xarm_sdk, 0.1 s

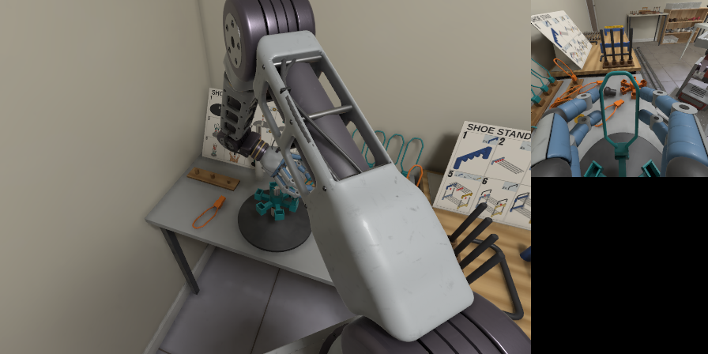R 696 -118 185, -61 -68 -41, -74 67 -1, 54, tips 18 -35 147, 18 35 147, -18 36 146, -18 -34 147. Base. Head -19 44. Camera 252 163 698, 68 -23 -69, -32 -95 0
arm.set_servo_cartesian([695.9, -117.7, 185.5, -177.9, -65.8, -134.0])
arm.set_gripper_position(364)
arm.move_thumb(18.1, -34.6, 147.0)
arm.move_index(18.4, 35.4, 146.7)
arm.move_middle(-18.4, 35.7, 146.5)
arm.move_ring(-18.4, -34.4, 146.6)
base.move(0.0, 0.0, 0.0)
head.move(-18.9, 44.0)

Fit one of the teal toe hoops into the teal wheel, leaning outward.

arm.set_servo_cartesian([696.0, -117.8, 185.7, -177.9, -65.7, -134.0])
arm.set_gripper_position(377)
arm.move_thumb(18.1, -35.6, 147.0)
arm.move_index(18.4, 36.5, 146.7)
arm.move_middle(-18.4, 36.7, 146.5)
arm.move_ring(-18.4, -35.6, 146.6)
base.move(-0.1, -0.1, 0.0)
